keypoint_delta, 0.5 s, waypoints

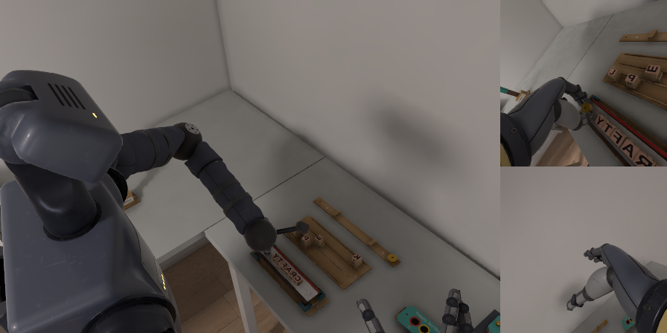R 146 573 332, 9 -3 100, 98 -20 -9, 96, tips 15 -12 123, 21 106 124, 4 106 125, -13 107 122, -28 104 102. L -75 1012 786, -1 100 5, 16 5 -99, 19, tips 15 -30 124, 24 -64 126, 7 -65 125, -10 -40 66, -21 -39 59. Camera 1878, -8 67 74, 99 12 0

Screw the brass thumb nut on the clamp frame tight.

R500500500 L495501502493498517524500482t500494499i499504499m499504498r500500494l501499495
